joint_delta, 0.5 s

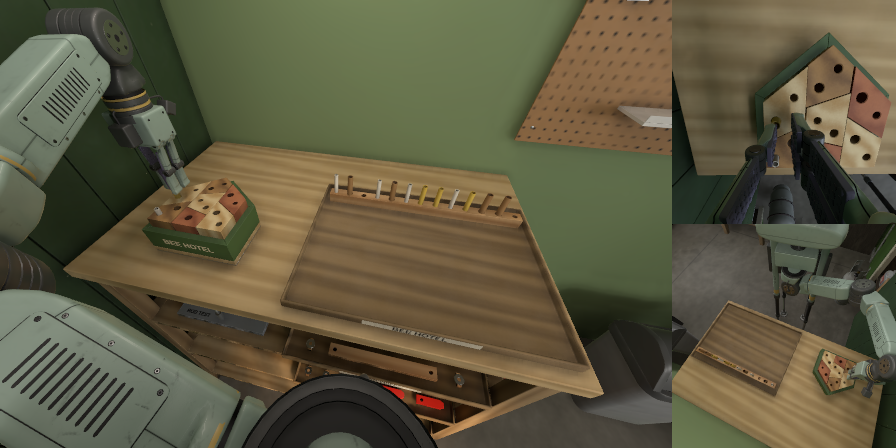R joints -77 110 78 70 73 108 13, 671 363 138, -1 -2 -100, -19 -98 2, 16. Torso joints 598. Base. Head 2 45. Camera 237 3 450, 71 2 -70, 3 -100 0

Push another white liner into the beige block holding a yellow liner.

R576524488587453485328505 B500500500
